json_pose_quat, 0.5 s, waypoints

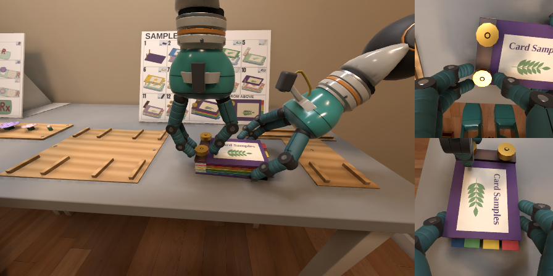R 418 -105 26, 11 67 -73, 99 -9 7, 87, tips 0 -53 146, 12 52 146, -12 50 147. L 408 -7 52, 0 1 -100, -13 -99 -1, 23, tips 0 20 146, 12 -20 146, -12 -20 147. Base. Head -3 30. Camera 198 -5 188, 87 -4 -50, -5 -100 0
{"right": {"position": [0.418, -0.105, 0.026], "rotation": [0.221, -0.678, -0.639, -0.290], "gripper": 0.087, "thumb": [0.000, -0.053, 0.146], "index": [0.012, 0.052, 0.146], "middle": [-0.012, 0.050, 0.147]}, "left": {"position": [0.408, -0.007, 0.052], "rotation": [0.003, -0.998, 0.063, 0.001], "gripper": 0.023, "thumb": [0.000, 0.020, 0.146], "index": [0.012, -0.020, 0.146], "middle": [-0.012, -0.020, 0.147]}, "base": [0.000, 0.000, 0.000], "head": [-0.052, 0.522]}

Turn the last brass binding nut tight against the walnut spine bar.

{"right": {"position": [0.418, -0.104, 0.025], "rotation": [0.221, -0.676, -0.640, -0.290], "gripper": 0.072, "thumb": [0.000, -0.048, 0.146], "index": [0.012, 0.047, 0.147], "middle": [-0.012, 0.046, 0.147]}, "left": {"position": [0.407, -0.008, 0.052], "rotation": [0.003, -0.973, 0.232, 0.001], "gripper": 0.015, "thumb": [0.000, 0.014, 0.145], "index": [0.012, -0.014, 0.146], "middle": [-0.012, -0.017, 0.147]}}
